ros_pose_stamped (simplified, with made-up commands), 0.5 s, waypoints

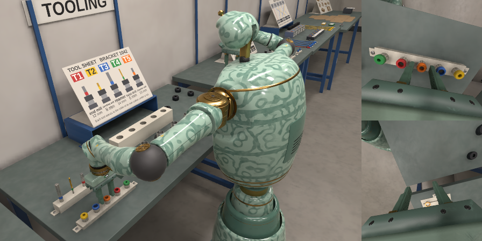R 370 -459 1069, 1 1 -100, 100 -4 1, 54. L 351 515 863, 1 0 -100, 1 100 0, 38. Base. Camera -358 976 1602, 53 -69 -48, -80 -59 -4
right_pose: {position: {x: 0.3703, y: -0.4591, z: 1.0686}, orientation: {x: 0.723, y: 0.691, z: 0.005, w: 0.001}}
right_gripper: {position: 0.0545}
left_pose: {position: {x: 0.3509, y: 0.5145, z: 0.8629}, orientation: {x: 0.004, y: 1.000, z: -0.002, w: 0.006}}
left_gripper: {position: 0.0382}
base: {forward: 0.0000, left: 0.0000, turn_left: 0.000}

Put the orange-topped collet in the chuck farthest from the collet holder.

right_pose: {position: {x: 0.3706, y: -0.4593, z: 1.0684}, orientation: {x: 0.723, y: 0.691, z: 0.005, w: 0.001}}
left_pose: {position: {x: 0.3514, y: 0.5141, z: 0.8825}, orientation: {x: 0.004, y: 1.000, z: -0.002, w: 0.006}}
left_gripper: {position: 0.0002}
